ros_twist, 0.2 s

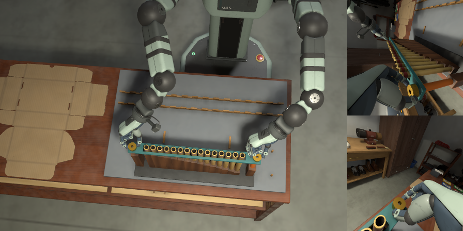R 693 -324 258, 46 12 -88, 26 -97 0, 14, tips 14 21 104, 13 58 106, 6 38 53, -8 36 46. L 693 93 261, 54 4 -84, -8 100 -1, 17, tips 11 -18 105, 13 -56 105, 6 -38 53, -8 -37 46. Base. Camera 1066 -74 1664, -33 -8 -94, -10 99 -5

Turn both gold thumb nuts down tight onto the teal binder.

right_twist: {linear: {x: 0.005, y: -0.003, z: -0.003}, angular: {x: -0.18, y: 0.38, z: 1.42}}
right_gripper: {position: 0.015}
right_thumb: {thumb_x: -0.005, thumb_y: -0.006, thumb_z: 0.001}
right_index: {index_x: -0.002, index_y: 0.008, index_z: 0.001}
right_middle: {middle_x: 0.000, middle_y: 0.000, middle_z: 0.000}
right_ring: {ring_x: 0.000, ring_y: 0.000, ring_z: 0.000}
left_twist: {linear: {x: 0.005, y: -0.004, z: -0.001}, angular: {x: -0.11, y: 0.44, z: 1.36}}
left_gripper: {position: 0.016}
left_thumb: {thumb_x: 0.001, thumb_y: 0.007, thumb_z: 0.000}
left_index: {index_x: 0.000, index_y: -0.008, index_z: 0.000}
left_middle: {middle_x: 0.000, middle_y: 0.000, middle_z: 0.000}
left_ring: {ring_x: 0.000, ring_y: 0.000, ring_z: 0.000}
cmd_vel: {linear: {x: 0.000, y: 0.000}, angular: {z: 0.00}}
